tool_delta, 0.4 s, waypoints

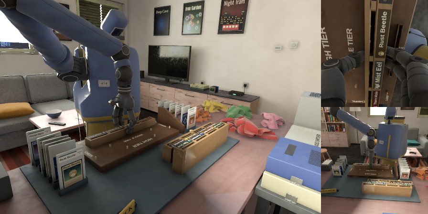R -158 368 865, 0 100 0, -75 0 67, 37, tips 0 -29 176, 15 30 178, -15 30 178. Base. Camera 436, 1 28 96, 100 -4 0

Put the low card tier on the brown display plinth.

R500500502500500500485t500527489i500478493m500477493 B500500500
